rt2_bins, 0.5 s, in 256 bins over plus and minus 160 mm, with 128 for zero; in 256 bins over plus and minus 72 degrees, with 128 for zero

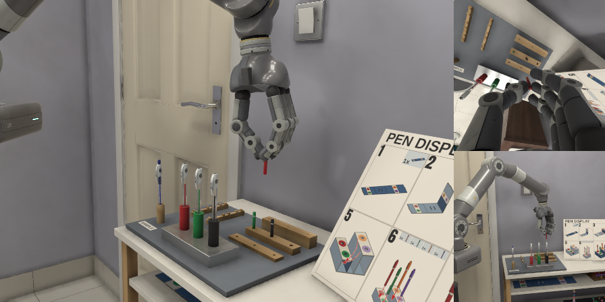R 727 -158 980, 13 -5 -99, 89 -44 14, 3, tips 0 -13 176, 30 10 177, 0 13 179, -30 9 178. Base. Camera 648 -931 1118, 1 98 -19, 100 0 3

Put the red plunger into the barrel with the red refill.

0 64 139 153 128 128 85 255 128 128 128 128 128 128 128 128 128 128 128 128 128 128 128
